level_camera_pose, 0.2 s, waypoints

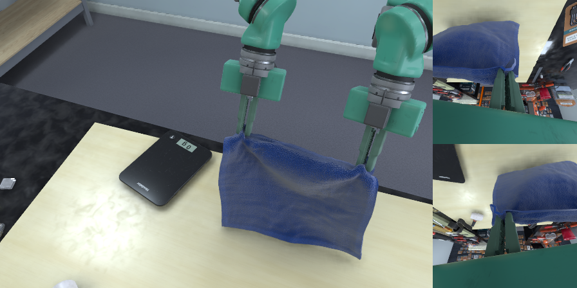R 16 535 496, -21 88 -43, 96 10 -26, 5. L 224 535 399, -20 88 -43, 81 -10 -58, 4. Base. Camera 993, -5 74 67, 100 7 0
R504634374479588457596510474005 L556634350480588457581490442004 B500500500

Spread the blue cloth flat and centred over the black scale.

R492625376477587456595511472007 L543625350477586454579489440000
